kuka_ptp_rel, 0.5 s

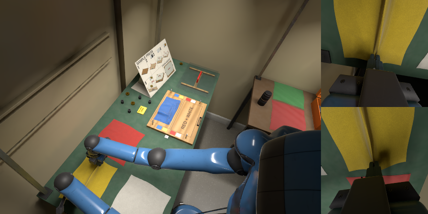R joints -12 59 38 0 -97 -80, 716 -85 16, 0 0 -100, 100 3 0, 3. L joints -9 55 46 0 -101 -79, 708 113 16, 0 0 -100, -100 -3 0, 4. Torso joints 551. Base. Camera 302 244 1069, 20 -63 -75, -91 -40 9

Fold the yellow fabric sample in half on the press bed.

R: PTP_REL {A1 -0.30, A2 -3.05, A3 16.73, A4 -0.98, A5 -8.45, A6 -0.04}
R: GRIP(5.1)
L: PTP_REL {A1 -0.48, A2 -1.87, A3 14.37, A4 -1.33, A5 -7.36, A6 -0.05}
L: GRIP(0.0)
